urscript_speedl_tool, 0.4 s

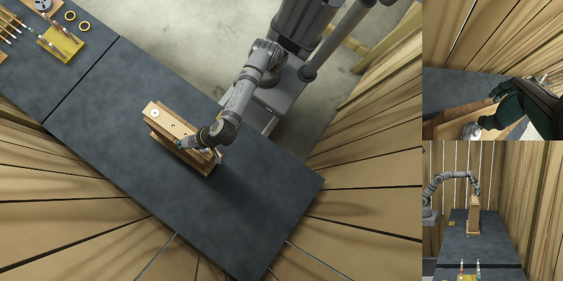R -65 966 163, 0 100 0, -100 0 1, 40, tips 12 14 104, 18 67 106, 3 66 106. Base. Camera 1296, 0 98 19, 100 0 0

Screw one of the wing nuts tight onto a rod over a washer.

speedl(in_tool([-0.004, 0.000, -0.001, 0.00, 0.00, 0.00]), a=5)
rq_move(123)
set_thumb([0.000, -0.003, 0.001])
set_index([0.000, 0.000, 0.000])
set_middle([0.000, 0.000, 0.000])
set_base([0.000, 0.000, 0.000])
